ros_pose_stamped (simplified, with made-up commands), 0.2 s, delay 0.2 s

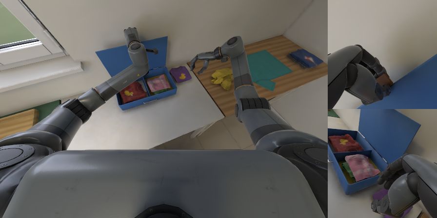R 650 -205 209, -14 25 -96, 55 82 13, 33, tips 17 22 123, 26 71 125, 6 72 125, -15 72 121. L 743 167 336, 66 25 -71, -67 -24 -70, 6, tips 17 -34 123, 24 -57 124, 6 -57 124, -14 -59 121. Base. Head 0 63. Camera 113 0 716, 45 0 -89, 0 -100 0
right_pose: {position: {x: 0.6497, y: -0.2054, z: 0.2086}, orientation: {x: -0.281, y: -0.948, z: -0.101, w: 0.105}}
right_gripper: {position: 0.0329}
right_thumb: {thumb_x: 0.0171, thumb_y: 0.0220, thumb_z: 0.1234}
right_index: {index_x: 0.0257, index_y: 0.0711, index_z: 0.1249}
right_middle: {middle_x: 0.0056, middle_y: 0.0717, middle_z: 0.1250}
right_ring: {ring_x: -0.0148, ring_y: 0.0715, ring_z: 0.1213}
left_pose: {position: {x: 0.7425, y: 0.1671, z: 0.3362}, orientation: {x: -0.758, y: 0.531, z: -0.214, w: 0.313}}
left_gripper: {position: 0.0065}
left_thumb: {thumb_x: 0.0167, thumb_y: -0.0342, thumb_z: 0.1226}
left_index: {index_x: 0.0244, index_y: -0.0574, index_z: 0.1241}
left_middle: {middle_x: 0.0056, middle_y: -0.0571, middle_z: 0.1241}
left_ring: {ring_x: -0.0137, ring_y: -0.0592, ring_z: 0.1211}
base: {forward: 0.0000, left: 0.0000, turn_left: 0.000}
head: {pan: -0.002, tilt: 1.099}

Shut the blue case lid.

right_pose: {position: {x: 0.6500, y: -0.2052, z: 0.2085}, orientation: {x: -0.281, y: -0.948, z: -0.101, w: 0.105}}
right_gripper: {position: 0.0328}
right_thumb: {thumb_x: 0.0170, thumb_y: 0.0214, thumb_z: 0.1239}
right_index: {index_x: 0.0258, index_y: 0.0718, index_z: 0.1250}
right_middle: {middle_x: 0.0056, middle_y: 0.0725, middle_z: 0.1242}
right_ring: {ring_x: -0.0152, ring_y: 0.0715, ring_z: 0.1212}
left_pose: {position: {x: 0.7122, y: 0.1557, z: 0.3309}, orientation: {x: -0.758, y: 0.531, z: -0.214, w: 0.313}}
left_gripper: {position: 0.0000}
left_thumb: {thumb_x: 0.0180, thumb_y: -0.0436, thumb_z: 0.1198}
left_index: {index_x: 0.0236, index_y: -0.0527, index_z: 0.1223}
left_middle: {middle_x: 0.0056, middle_y: -0.0553, middle_z: 0.1229}
left_ring: {ring_x: -0.0137, ring_y: -0.0571, ring_z: 0.1203}
